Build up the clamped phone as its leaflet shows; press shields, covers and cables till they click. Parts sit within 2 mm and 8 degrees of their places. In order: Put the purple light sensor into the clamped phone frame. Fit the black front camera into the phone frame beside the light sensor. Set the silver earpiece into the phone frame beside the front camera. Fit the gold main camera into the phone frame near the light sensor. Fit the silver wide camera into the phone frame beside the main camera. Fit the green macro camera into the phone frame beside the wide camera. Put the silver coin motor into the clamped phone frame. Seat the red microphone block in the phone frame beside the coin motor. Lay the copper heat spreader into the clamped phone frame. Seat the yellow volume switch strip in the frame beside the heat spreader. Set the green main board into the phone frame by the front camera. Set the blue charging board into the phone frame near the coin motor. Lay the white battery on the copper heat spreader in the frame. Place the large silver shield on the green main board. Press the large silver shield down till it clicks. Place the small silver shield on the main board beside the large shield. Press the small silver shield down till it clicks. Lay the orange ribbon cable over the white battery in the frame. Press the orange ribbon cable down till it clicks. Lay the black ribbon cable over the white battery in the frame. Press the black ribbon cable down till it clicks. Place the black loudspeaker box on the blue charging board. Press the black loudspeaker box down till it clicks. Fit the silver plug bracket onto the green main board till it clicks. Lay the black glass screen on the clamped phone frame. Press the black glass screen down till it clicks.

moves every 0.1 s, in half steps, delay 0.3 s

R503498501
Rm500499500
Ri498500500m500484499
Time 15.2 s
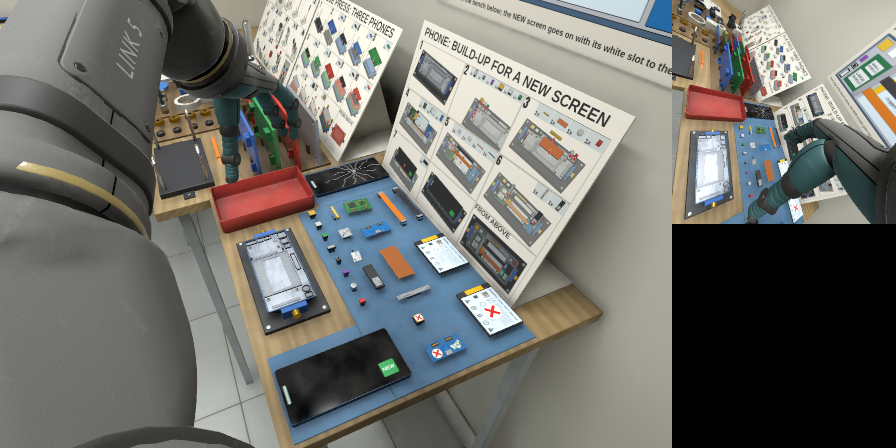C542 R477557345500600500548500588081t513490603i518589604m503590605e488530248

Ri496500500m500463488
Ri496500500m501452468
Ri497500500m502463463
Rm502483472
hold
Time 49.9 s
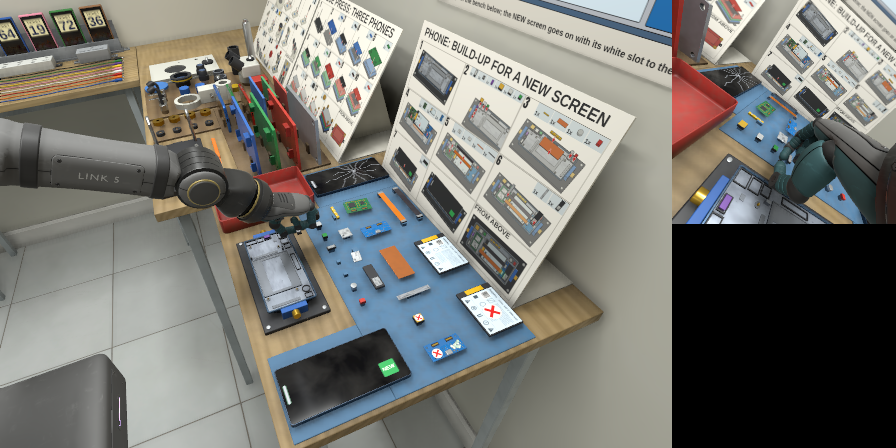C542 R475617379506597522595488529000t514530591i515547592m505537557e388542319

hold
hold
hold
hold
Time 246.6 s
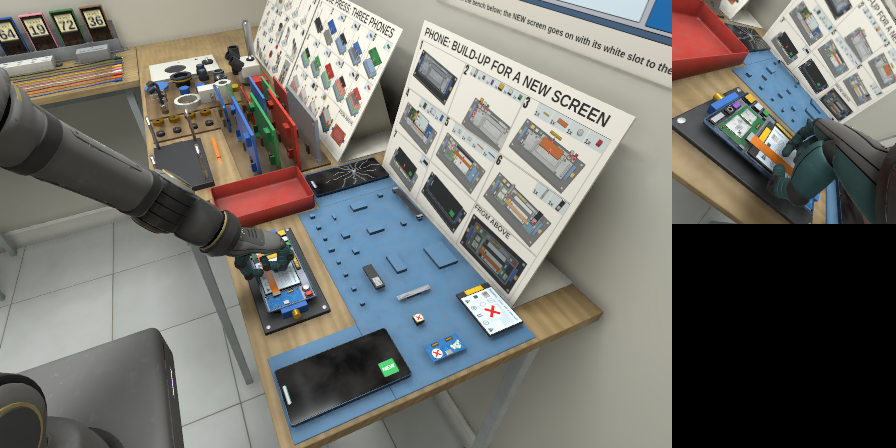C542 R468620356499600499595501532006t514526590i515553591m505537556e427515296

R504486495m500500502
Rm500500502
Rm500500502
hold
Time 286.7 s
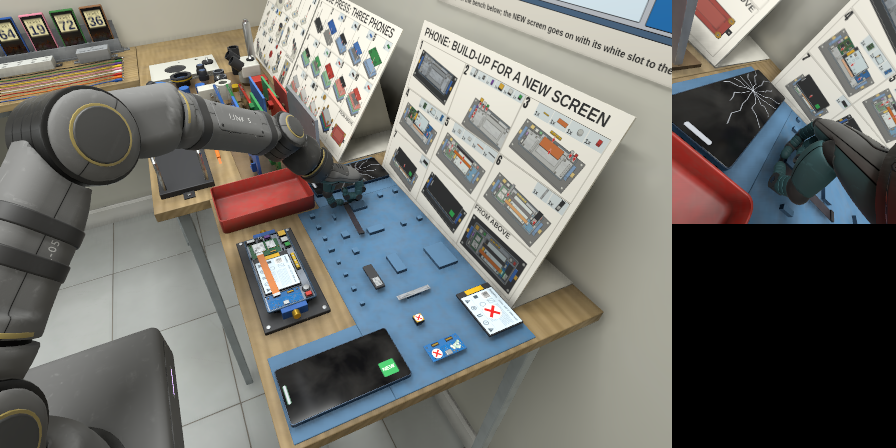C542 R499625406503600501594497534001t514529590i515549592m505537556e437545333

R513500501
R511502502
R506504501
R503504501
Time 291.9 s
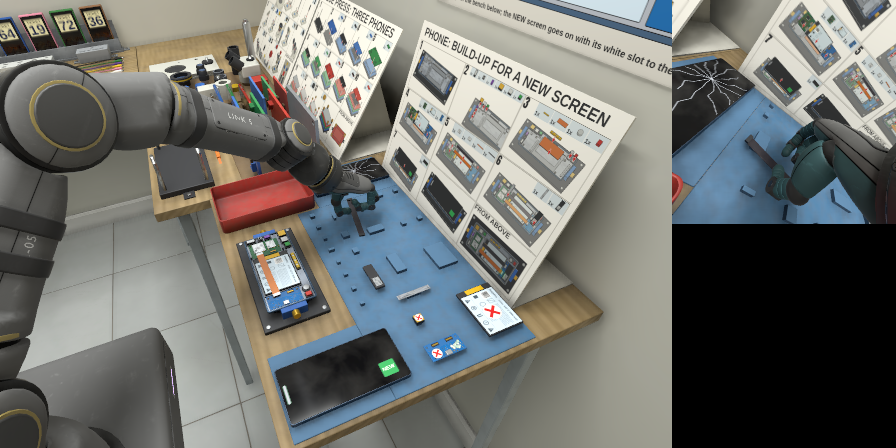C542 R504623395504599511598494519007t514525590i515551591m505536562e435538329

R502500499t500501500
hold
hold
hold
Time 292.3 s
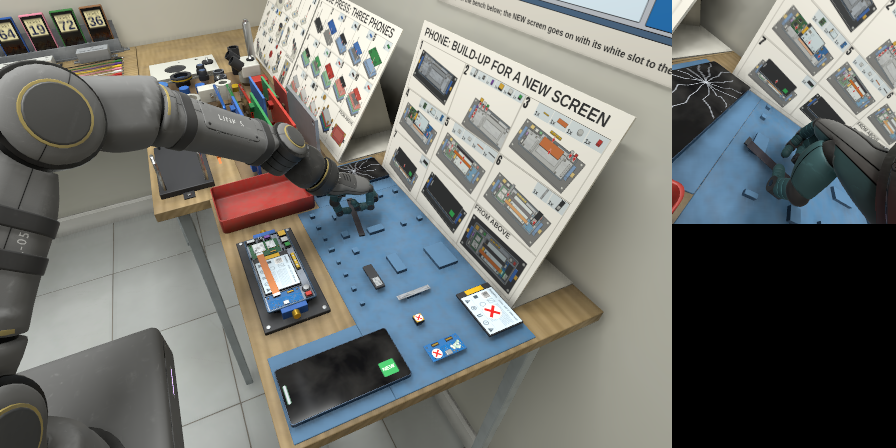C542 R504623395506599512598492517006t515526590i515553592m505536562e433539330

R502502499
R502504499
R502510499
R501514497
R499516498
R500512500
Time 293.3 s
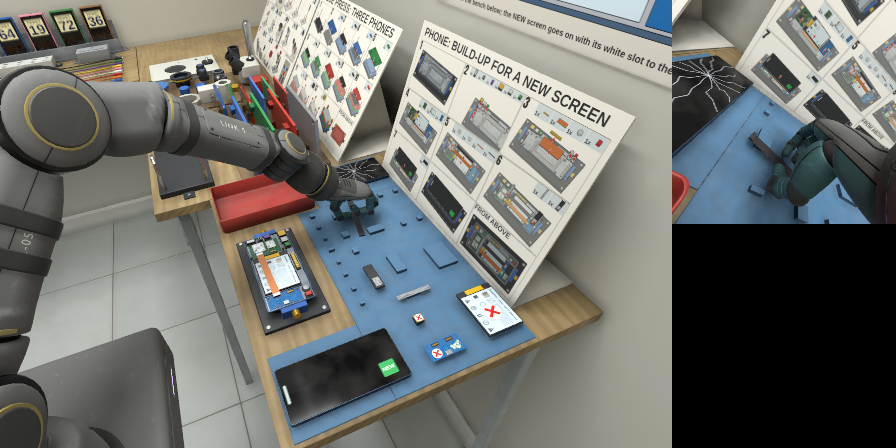C542 R504626395506599512598492517006t515526590i515553592m505536562e433541331

hold
Rt500505500i501495500
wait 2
Rt500500499i500498499
R501500497t500501499i500497498m500500498
Rm500500497
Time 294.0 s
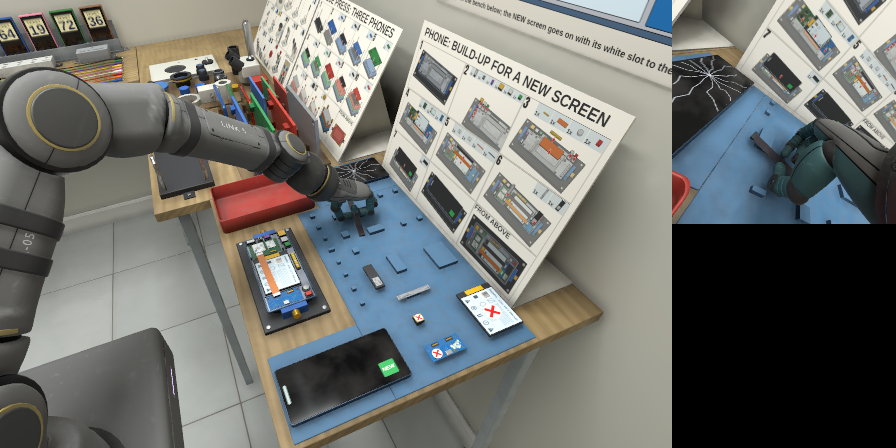C542 R504626395506599512598492517001t514529591i515549592m505536562e433541331

Rt501502499
Rm500500497
R502498499m500500497
R502494499
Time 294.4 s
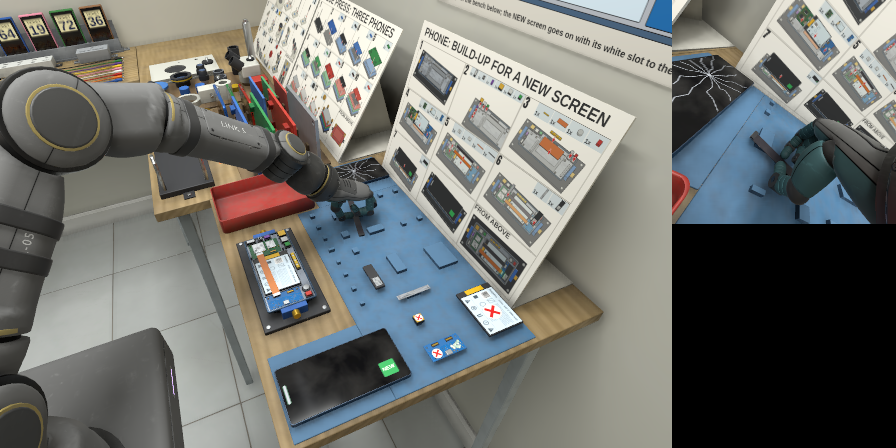C542 R504626395506599512598492517000t514529590i515548591m505536560e433541331

R502490499m500500498
R502486499498498501500
R503488498495492503500
R509492499485480507500
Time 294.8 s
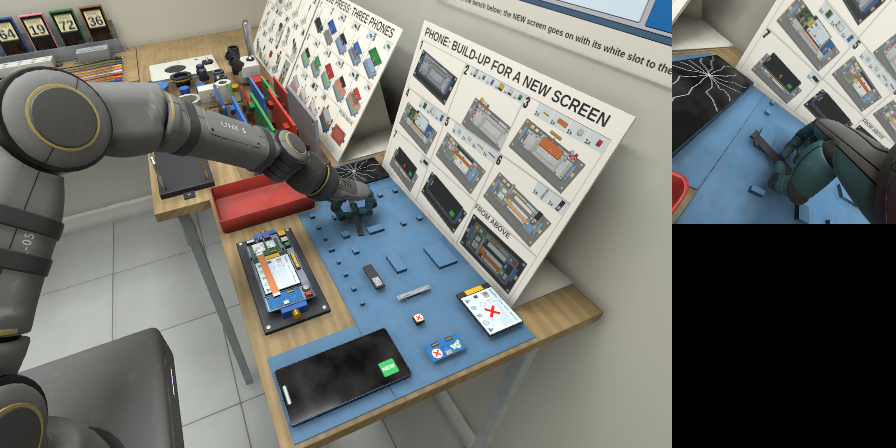C542 R504625395506599512598492517000t515529590i515548591m505537557e433540331

R512496497481474508500
R513498499481476508500
R509498499488484503500
R506498498494492502500
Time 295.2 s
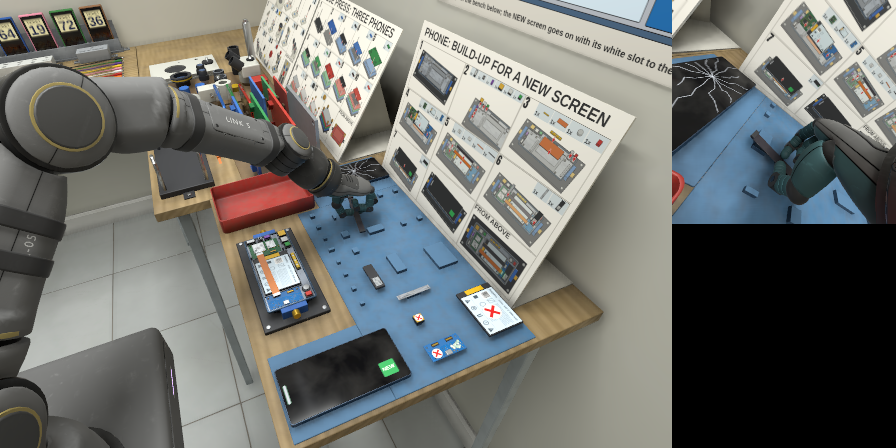C542 R505624395503600505596496526000t515529590i515548591m505537556e438539329

hold
hold
hold
hold
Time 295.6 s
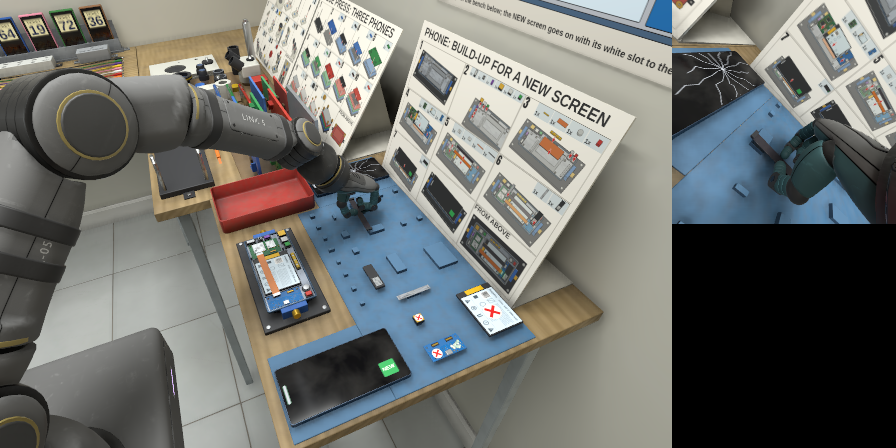C542 R506624395501600500594499534000t515529590i515548591m505537556e441539328

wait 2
R501500497500496500500
R501502497500494500500
R501504497500494500500
R502506499500494500500
R502506499
hold
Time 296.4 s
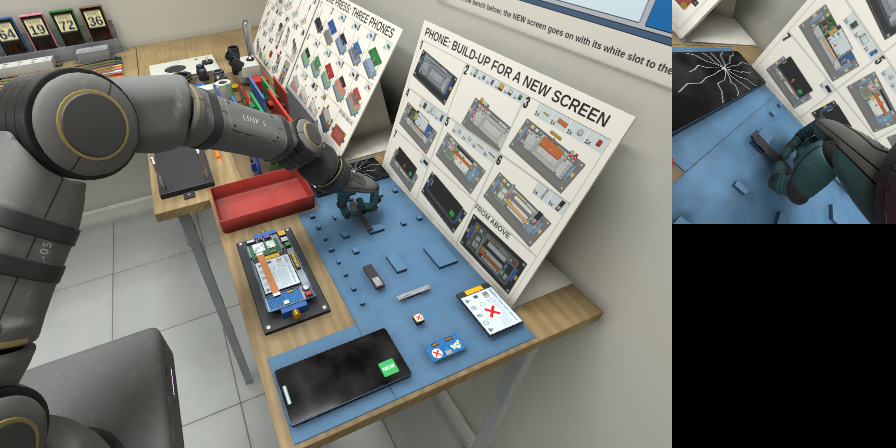C542 R506625395501600500593499536000t515529590i515548591m505537556e441539328

R501502497
hold
hold
hold
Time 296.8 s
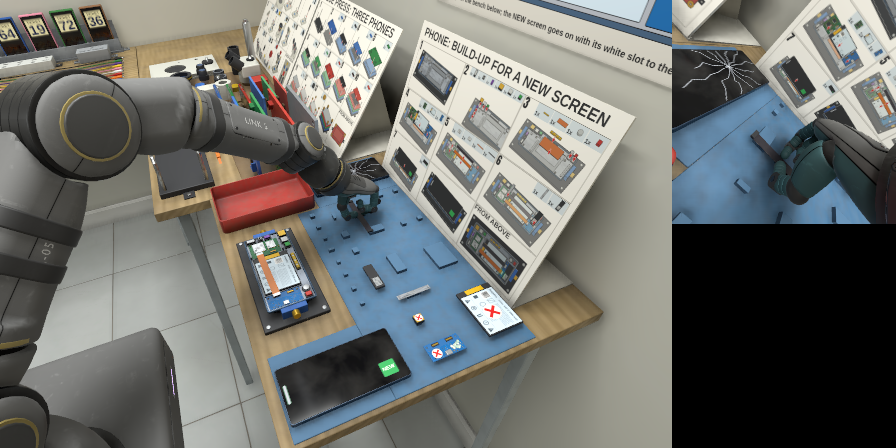C542 R506626395501600499593499538000t515529590i515548591m505537556e442539328

hold
Rt500501500i500499500
Rt501500500i500499500
Rt500499500i500501500
Rt500498500i500502500
Rt500497500i500503500
Rt500496500i500504500
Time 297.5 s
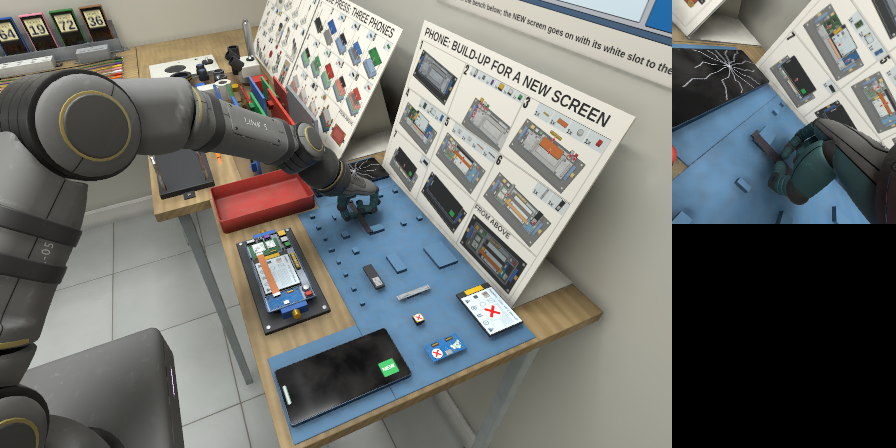C542 R506626395501600500593499538001t515529590i515548592m505537556e442539328

Rt499490501i499509500m500500502
Rt499491500i499510500m500500504
Ri499508500m500500505
Ri499504500m500500504
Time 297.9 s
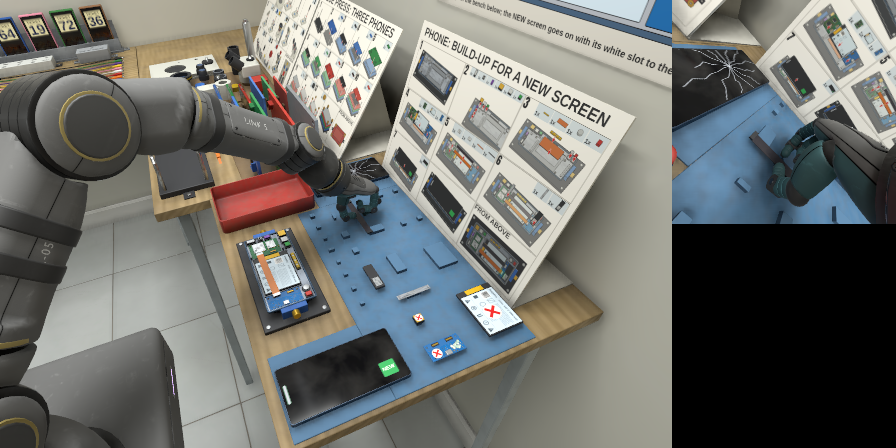C542 R506626395501600499593499538008t515524590i515553592m505536556e442539328

Rt500499500
hold
R502498499m500500501
R502496499
R502492499501500502500
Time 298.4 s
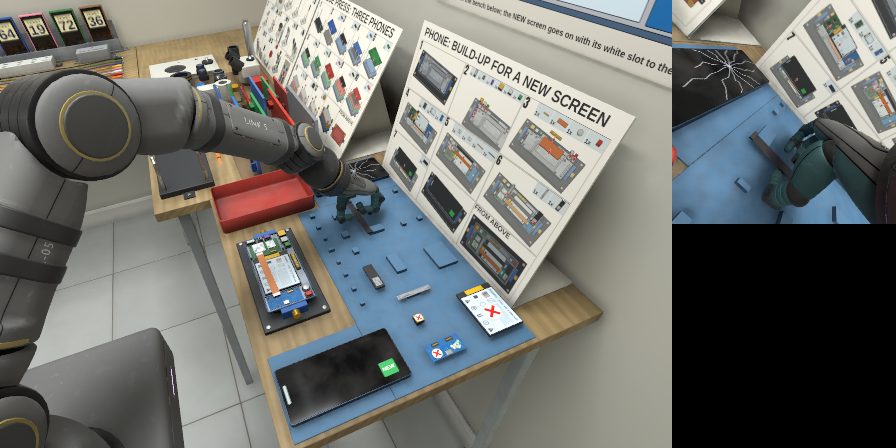C542 R506626395501600500593499538018t514518590i514561592m505536562e442539328

R501488497499500506500
R498488497496500512500
R494492494489500524500
R494496494488498529500
R496498493489498526500
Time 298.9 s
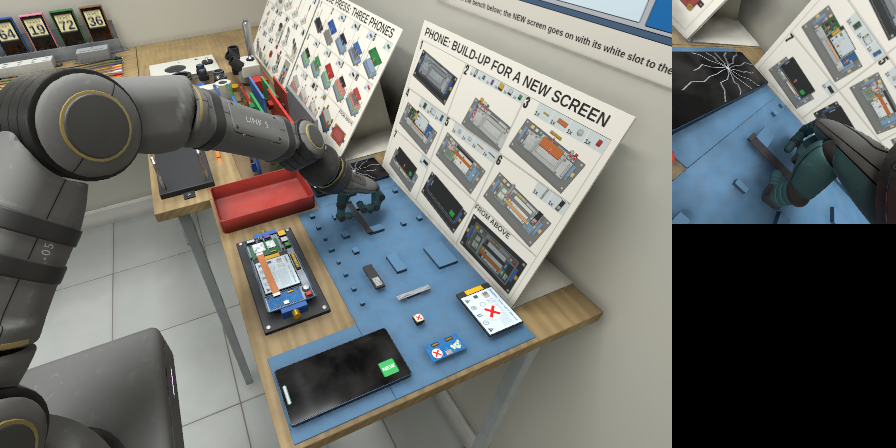C542 R505624394497600498593504538018t514518590i514561592m505536562e443538327

R498498497495498518500
hold
R499498498
hold
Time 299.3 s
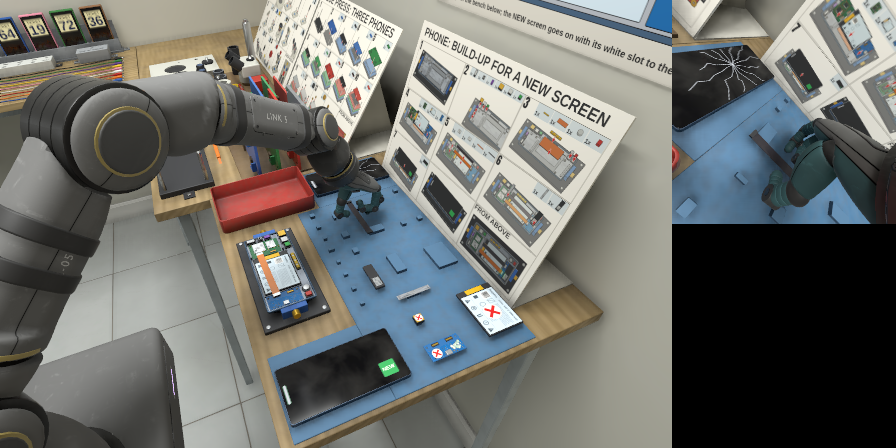C542 R504624394483598492591518538018t514518590i514561592m505536562e450540325

hold
hold
hold
hold
R502500499
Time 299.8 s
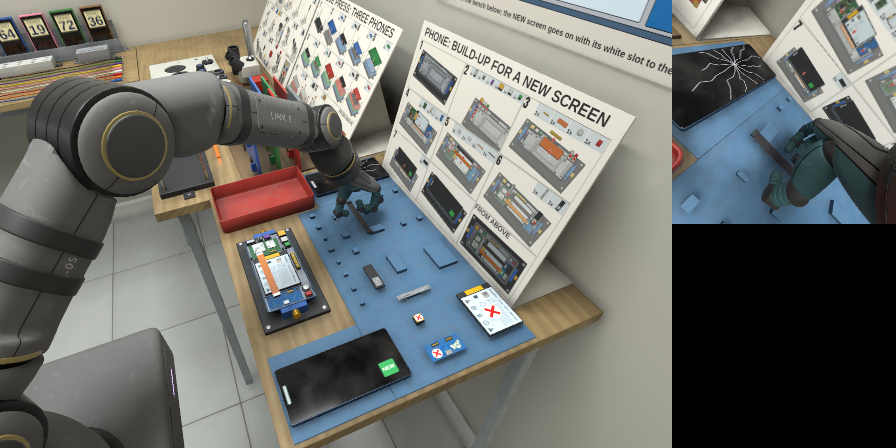C542 R504624394482598493590519538018t514518590i514561592m505536562e450540325

R499502498
R497506499
R496510498
R496510498
hold
R499502498
hold
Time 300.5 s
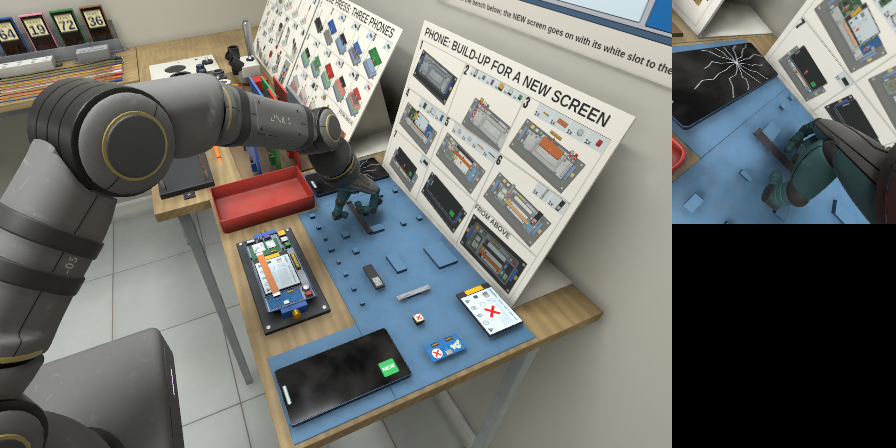C542 R503625394482598493591519538018t514518590i514561592m505536562e450541325

R499500498
R496498498
R495498496
R495498496
hold
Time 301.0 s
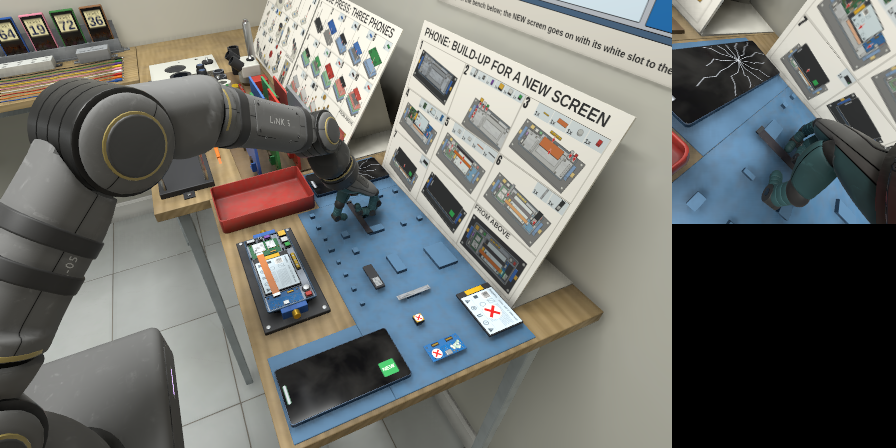C542 R503626394482598493591519538018t514518590i514561592m505536562e450540325

R496498498
R495498496
R495496496
R495496496
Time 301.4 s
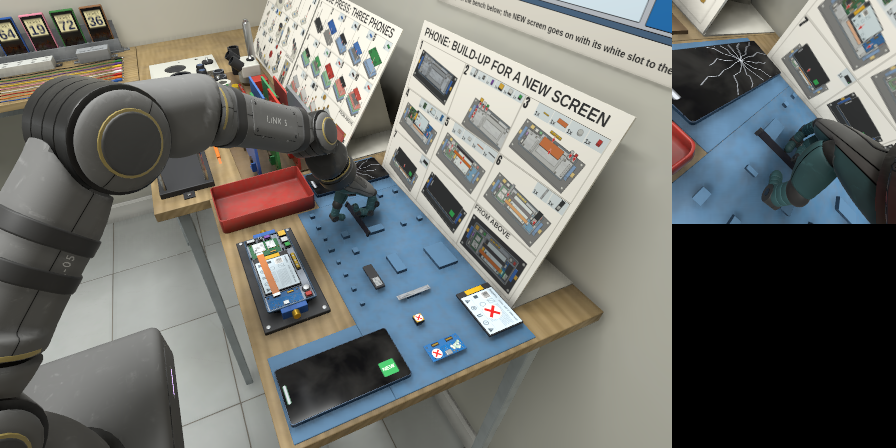C542 R502626393482598493591519538018t514518590i514561592m505536562e449540325

R495496496
R495496496
R495496496
R495496496
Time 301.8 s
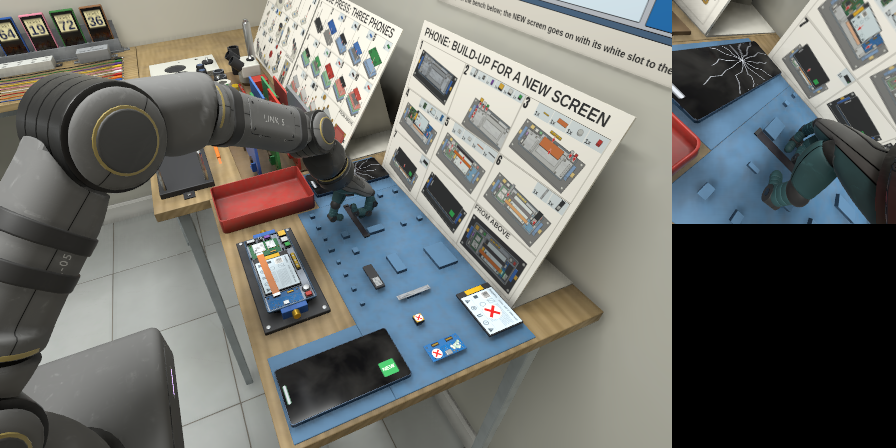C542 R500625393482598493591519538018t514518590i514561592m505536562e448539325

R495496496
R494494494
R494494494
R494494494
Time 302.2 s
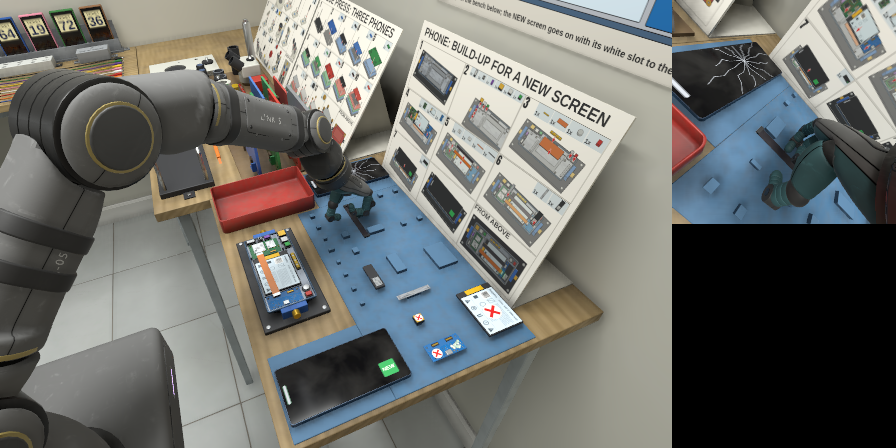C542 R500625392482598493591519538018t514518590i514561592m505536562e448538324

R494496494
R494496494
R492496495
R496494498
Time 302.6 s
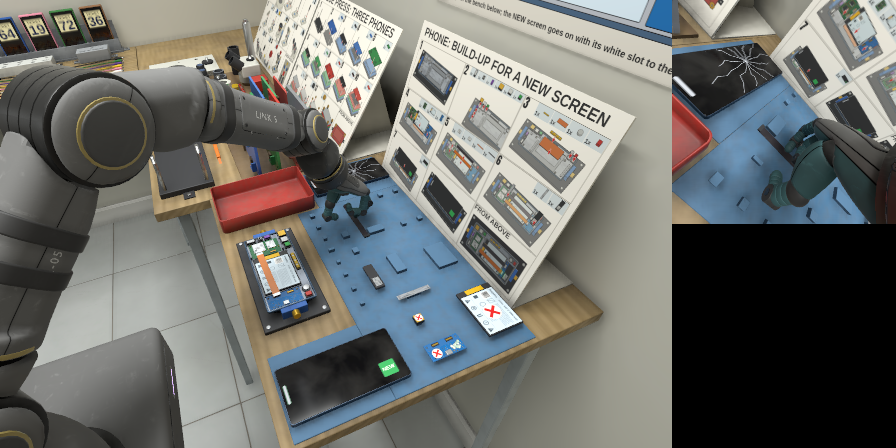C542 R498624392482598493590519538018t514518590i514561592m505536562e447537324

R499490498
R503486498501502497500
R506484498503502493500
R513490499507506481500
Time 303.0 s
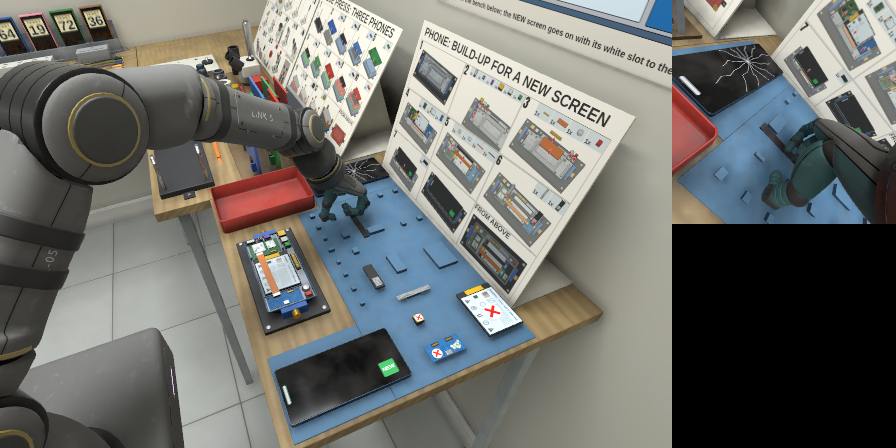C542 R497623391482598493591519538018t514518590i514561592m505536562e446536323

R521496499511508474500
R521500499510508472500
R516500499509506480500
R511500498504502488500
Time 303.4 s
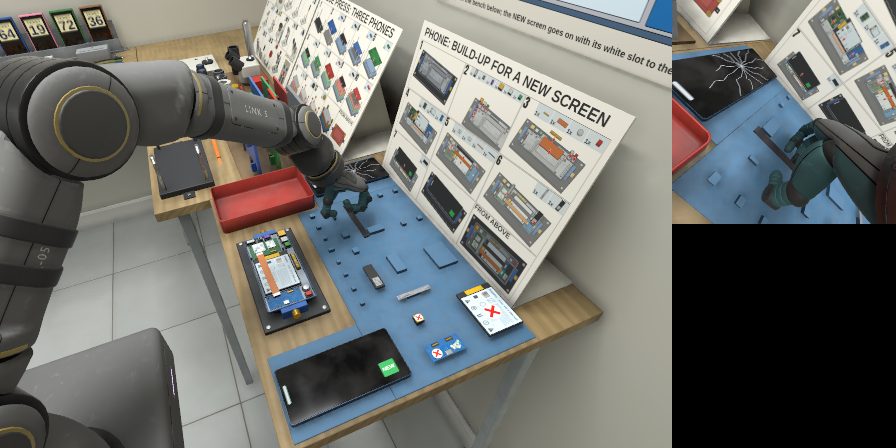C542 R500622392491600496593510536018t514518590i514561592m505536562e443535324

hold
hold
hold
hold
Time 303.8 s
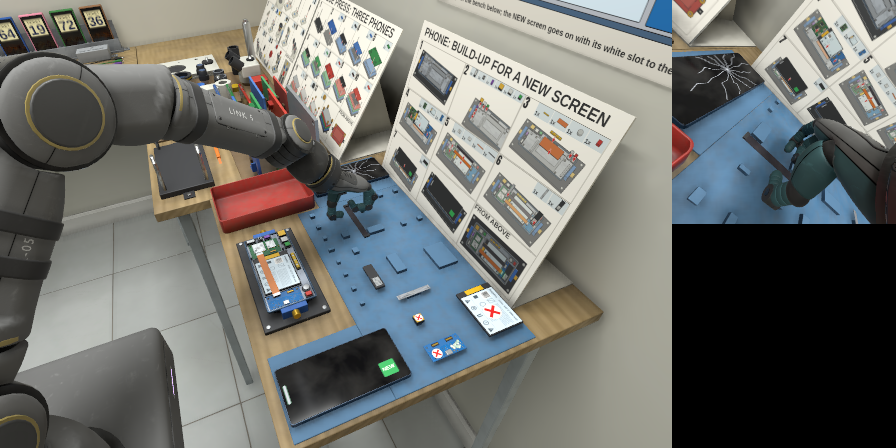C542 R502622392500600500594500534018t514518590i514561592m505536562e439535325

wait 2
R502498496t499494501i499506500
R506500494t498493501i499507500
R516502487502500499500
R525504479
R533504474502500496500
R537504469
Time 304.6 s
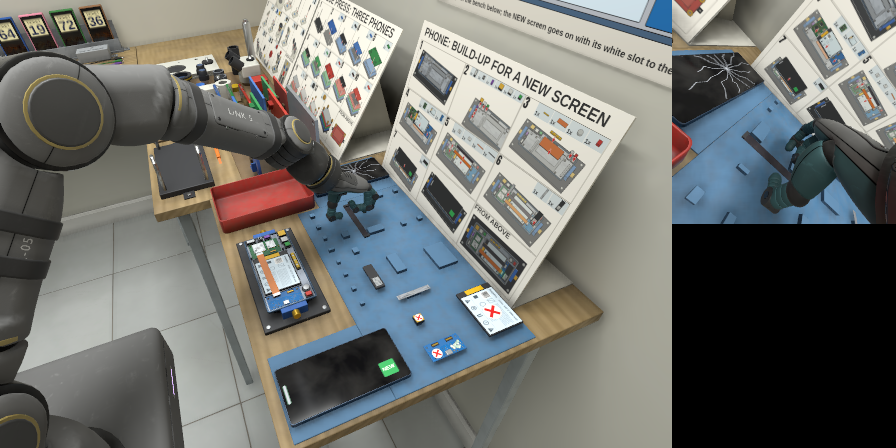C542 R502622391501600500594500534026t513513591i513566592m505536562e439535325

R538504471502500496500t501500500
R535504473
R525504479501500497500
R515502486
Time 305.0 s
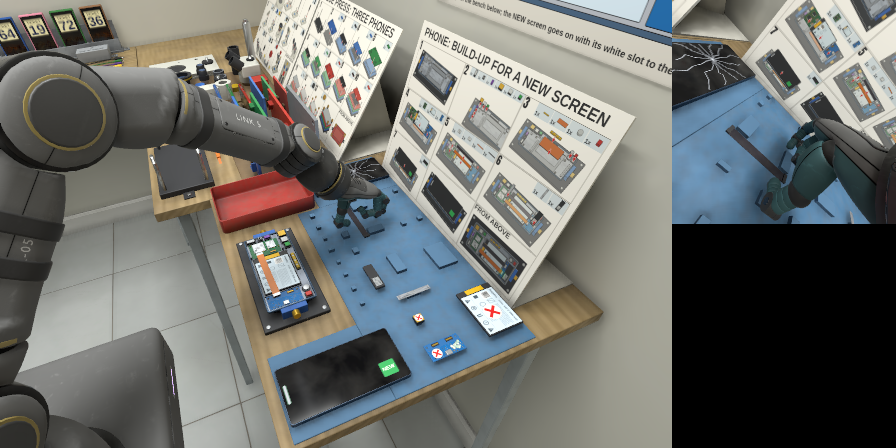C542 R508623387502600501594497534028t512511591i513568592m505536562e441534324

hold
hold
hold
hold
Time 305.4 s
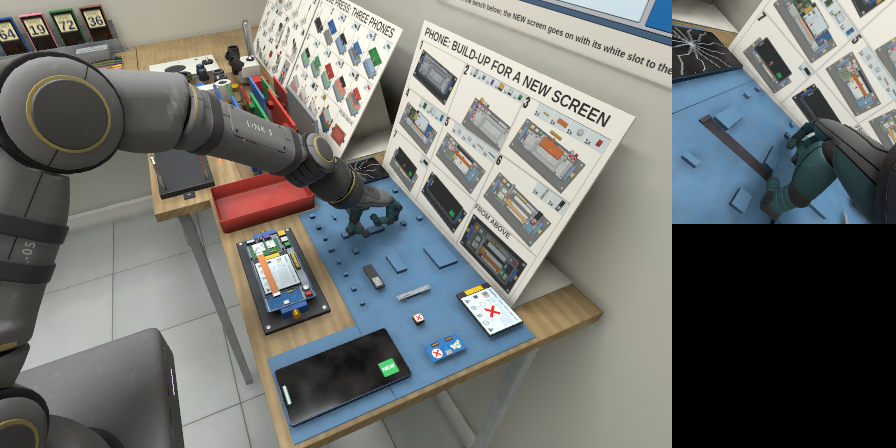C542 R512624384504600501594496534028t513511591i513568592m505536562e442534324

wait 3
R503504501
R502508503
R500514504
R500514504
R501514502
hold
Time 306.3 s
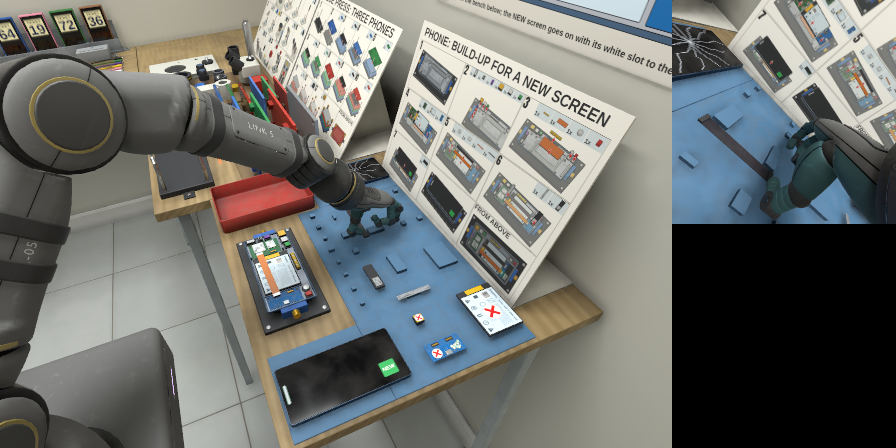C542 R512625384504600501594496534028t513511591i513568592m505536562e442535325

R502506499
hold
R502500499t499500500
R504500500
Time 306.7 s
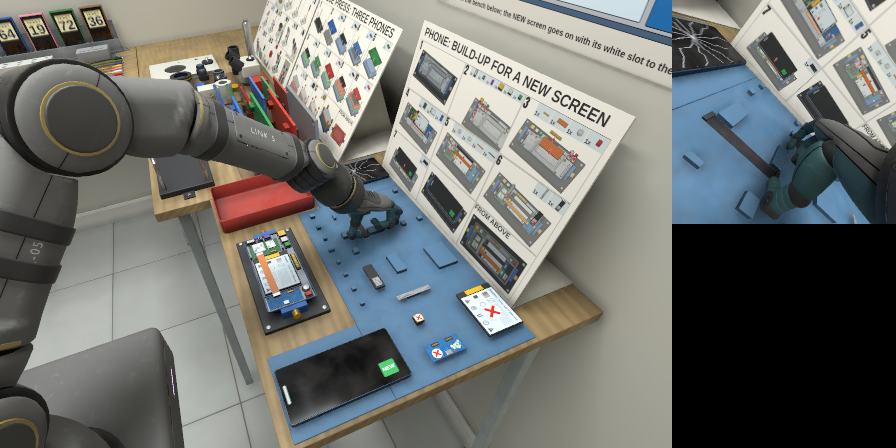C542 R512627385504600501594496534028t513511591i513568592m505536562e442537326

R506500501t499500500
hold
R504498500t499500499
hold
Rt500500499
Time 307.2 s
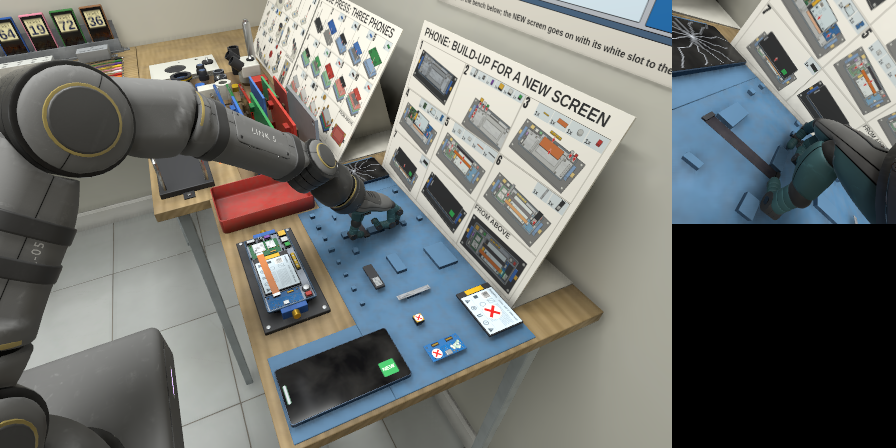C542 R512627385504600501594496534028t512511591i513568592m505536562e442537326

R502496499
R502494499t501500500
R502494499
R503494501
R504494500
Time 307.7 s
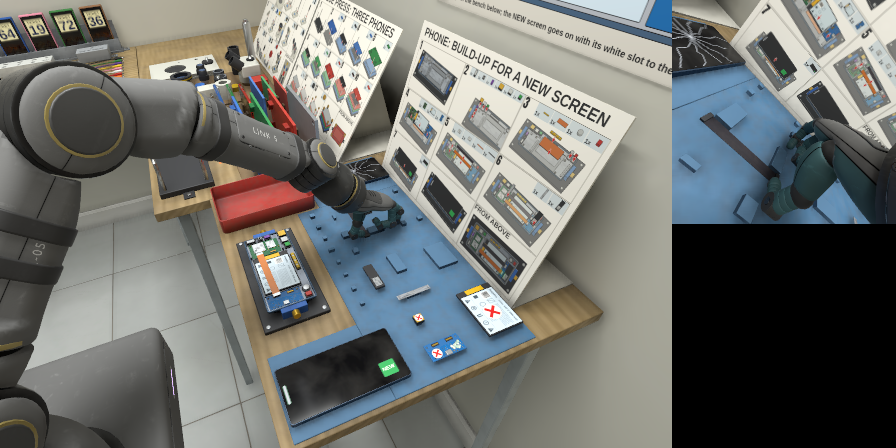C542 R513627385504600501594496534028t512511590i513568592m505536562e442537326

R506494501
R507494500
R507494500
R508496502
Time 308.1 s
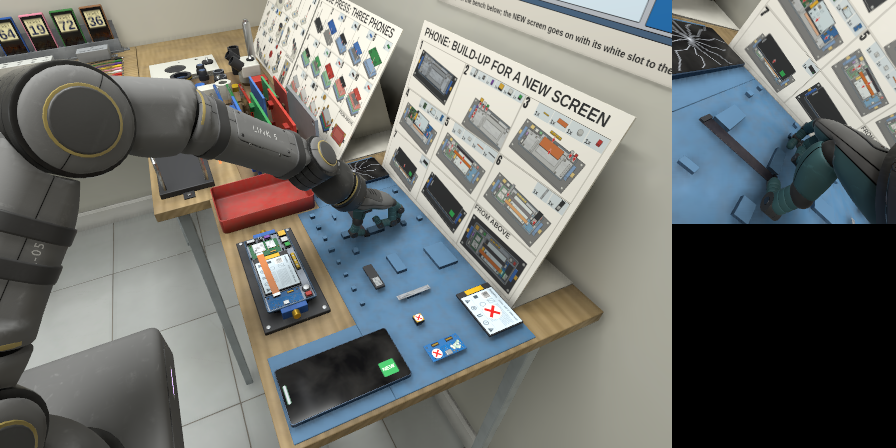C542 R513626385504600501594496534029t513510591i513568592m505536562e443536325

R508498502t501502499
R508500502
R508500502
R507500500
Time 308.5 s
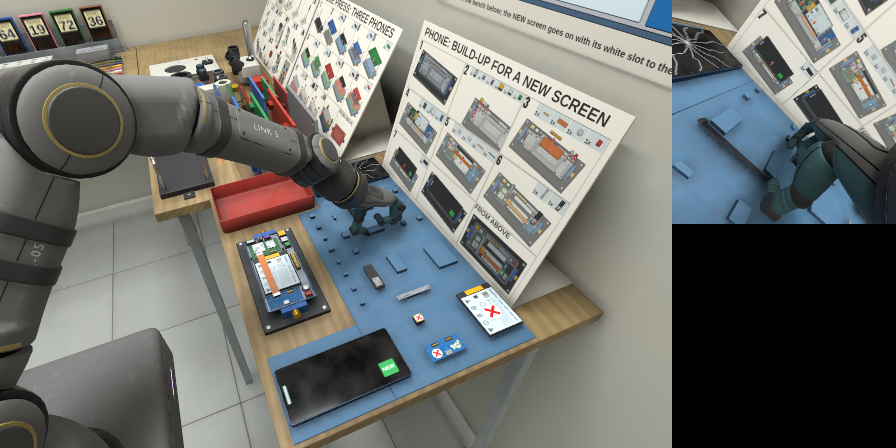C542 R514624386504600501594496534029t513511591i513568592m505536562e443536325

R507498500
R507498500
R506496501t500499500
R506496501t499499500
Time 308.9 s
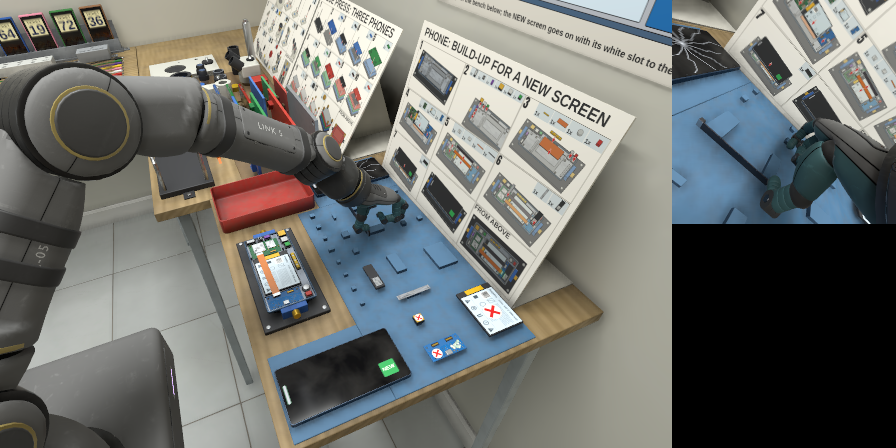C542 R515624386504600501594496534027t514512590i513568592m505536562e444537325

R504492500
R502490499
R500488500
R494488502
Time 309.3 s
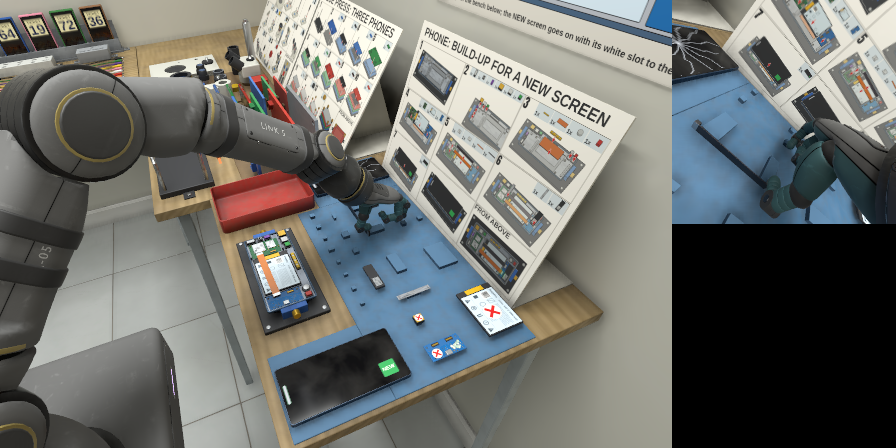C542 R516624386504600501594496534028t513512590i513568592m505536562e445537325

R484492505
R470494510499500503500
R460498516
R453498519499500506500
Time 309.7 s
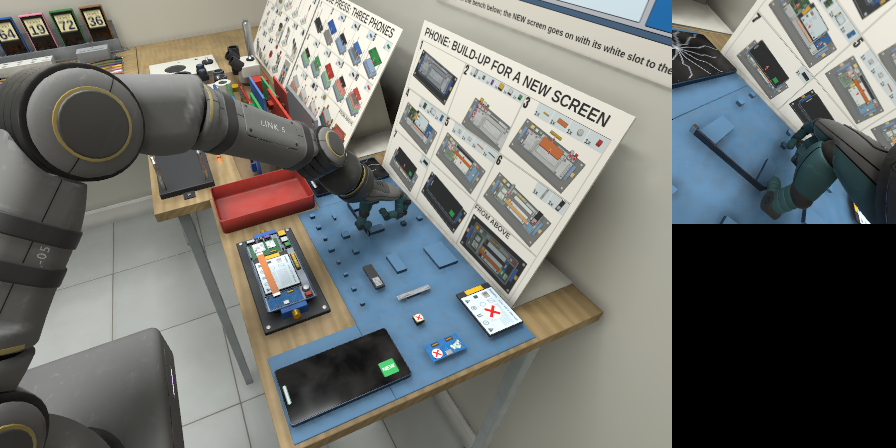C542 R515622387504600501594496534028t513511590i513568592m505536562e444536324

R453498519
R458498516
R470500512499500503500
R483500506
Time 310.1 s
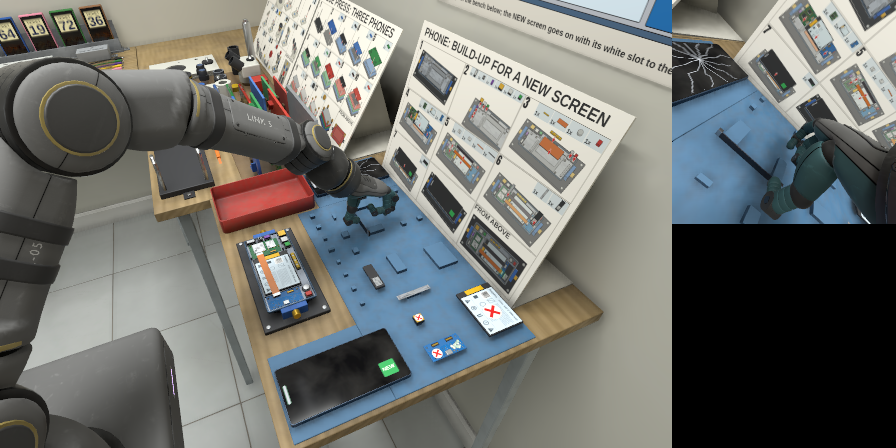C542 R508622390502600501594498534028t513511590i513568592m505536562e441535325

R494500502
hold
hold
hold
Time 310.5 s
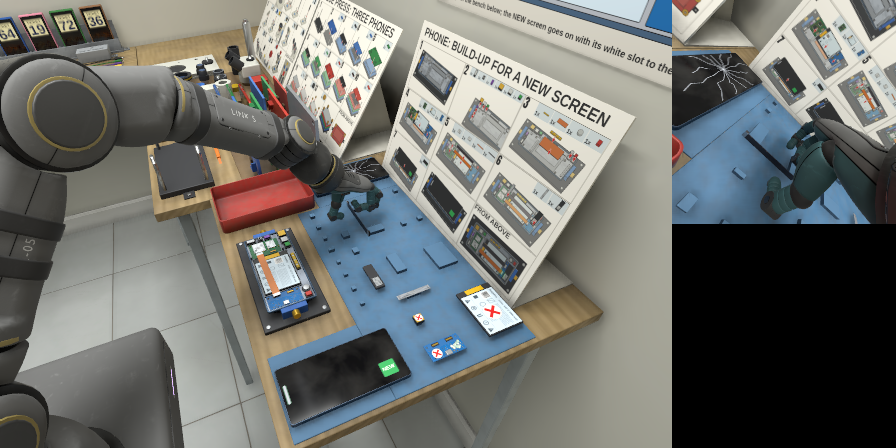C542 R503622392500600500594500534028t513511590i513568592m505536562e439535326

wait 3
Rt501505500i501494500
Rt501511500i501489500
Rt502511500i502488500
Rt501508500i501490500
Rt501505500i501495500
Ri500497500
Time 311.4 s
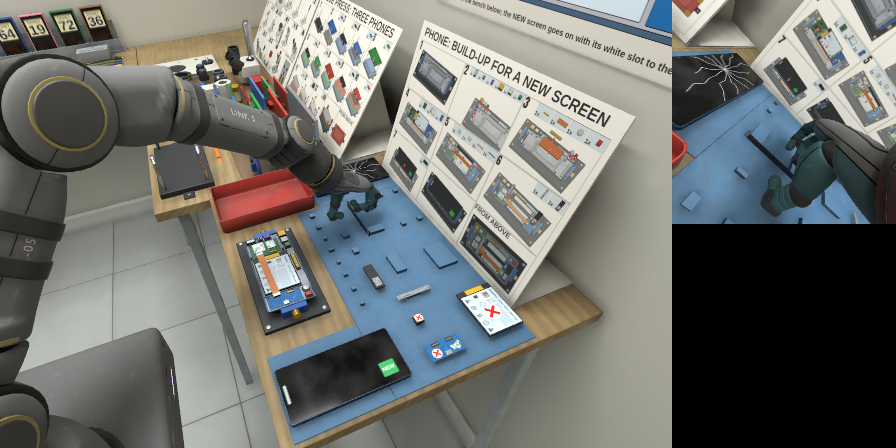C542 R503622392500600500594500534018t513518590i514561592m505536562e439535326

Rt500499500
Rt499497499i500496498m500500499
Rt500501500i500499500m500501500
Rt500500499i500499500
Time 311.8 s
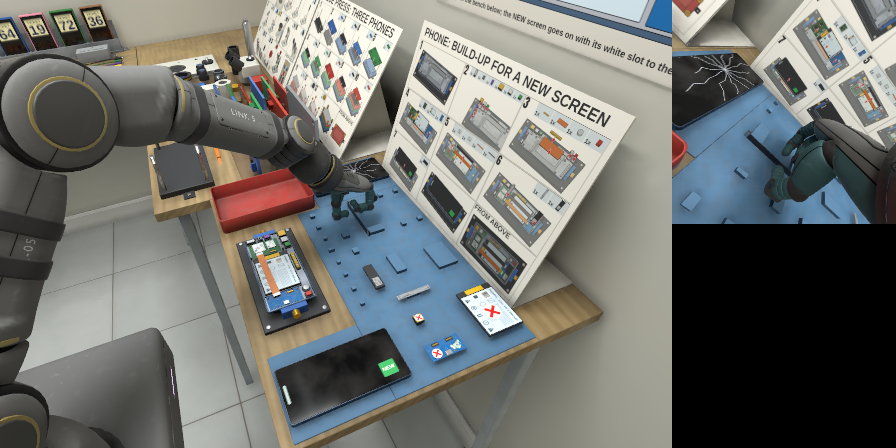C542 R503622392500600500594500534008t515524591i515553592m505536562e439535326

Rt500503499i500498499m500500499
Rt500503500i500501500m500500501
Rt500501500i500499500m500499500
R503500501i500502501m500500501
Rt500501500i500499500
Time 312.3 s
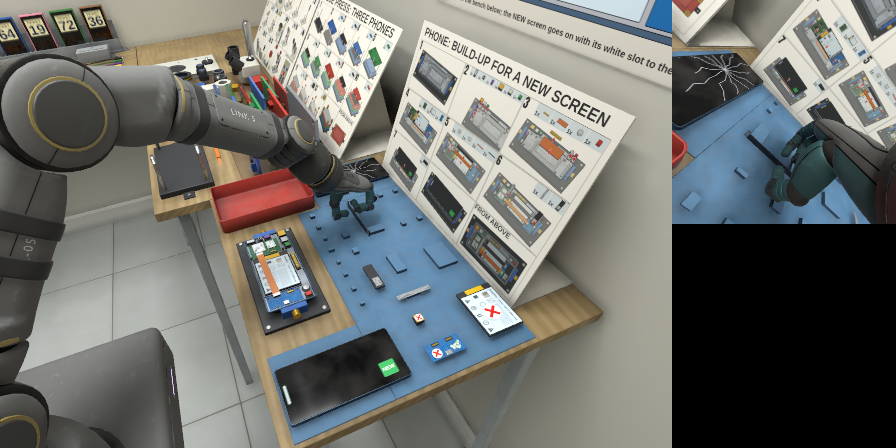C542 R503622392500600500594500534006t514525590i515551591m505537562e439535326

R504502502i500501500
R504504502
R507504503500498500500
R507504503
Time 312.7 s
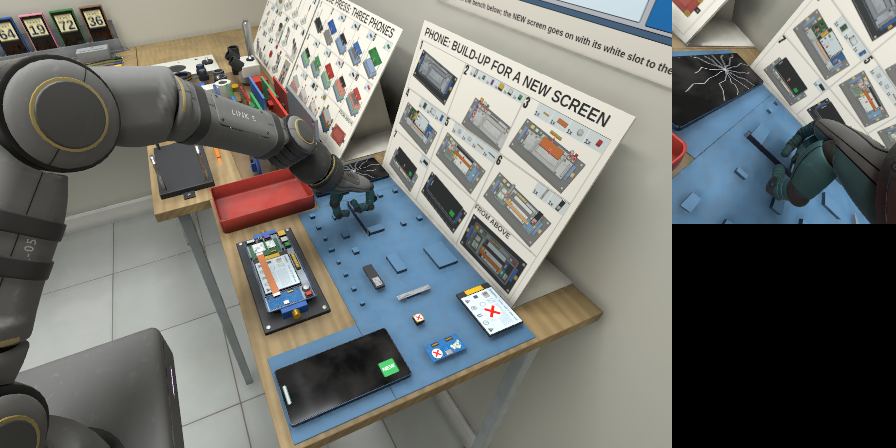C542 R503622392500600500594500534006t514526590i515552591m505537562e439536326

R507504503
R504504502
R504504502
hold
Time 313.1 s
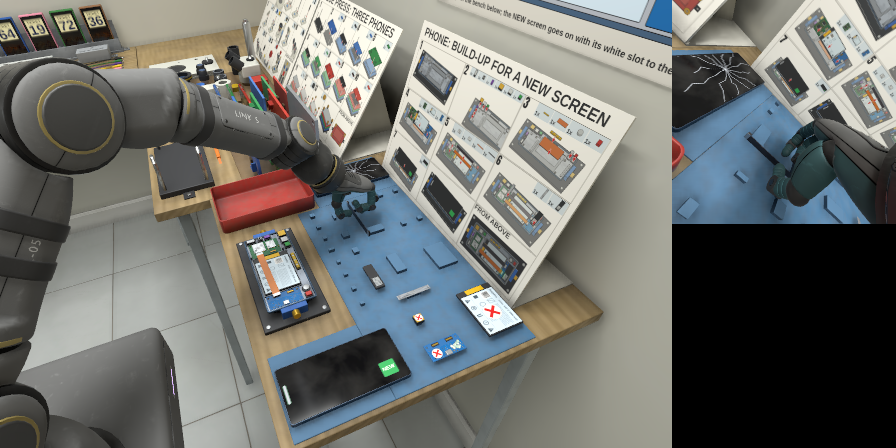C542 R504623393500600500594500535006t514526590i515552591m505537562e440537326

hold
R502498499500498500500
hold
hold
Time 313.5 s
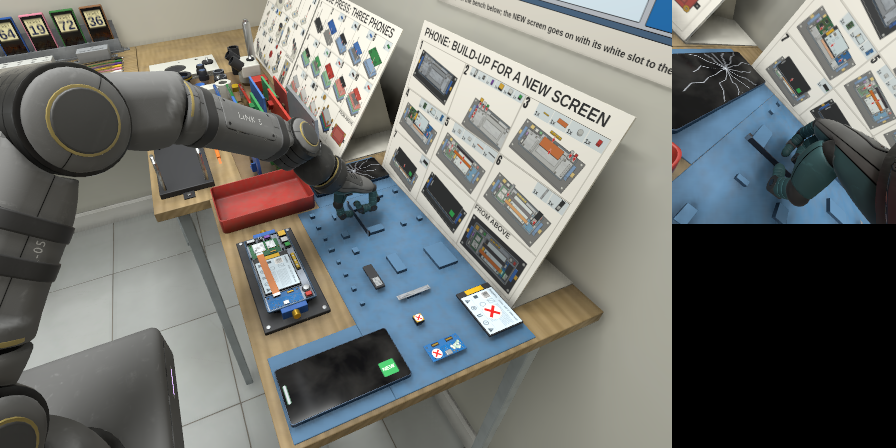C542 R504624394500600500594500535006t514526590i515552591m505537562e441537327

hold
R501502497
R501504497
R501512497
R502516499
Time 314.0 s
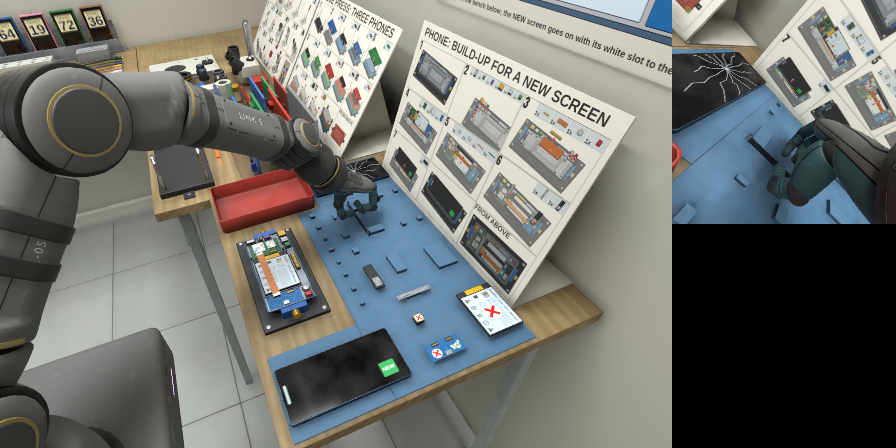C542 R504624394500600500593500535006t514526590i515552591m505537562e441537327

R502516499
R500510500
hold
hold
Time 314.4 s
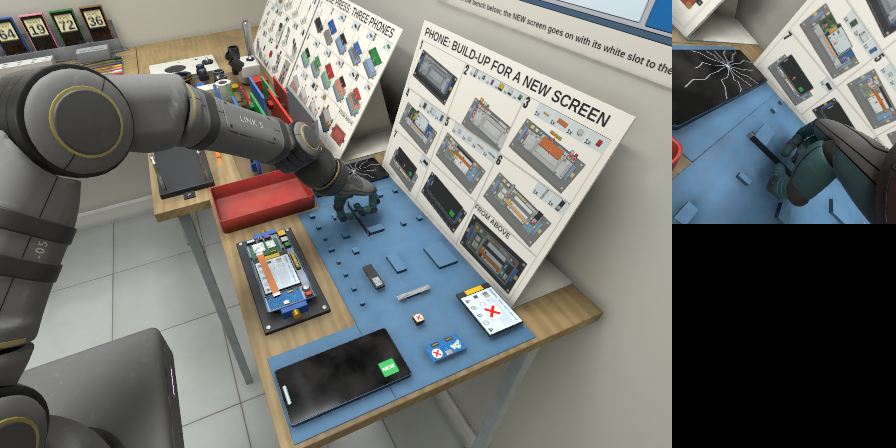C542 R504626393500600500593500536006t514526590i515552591m505537562e441538328

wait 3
Rt500504500i500495500
hold
hold
Rt500503500i500495500
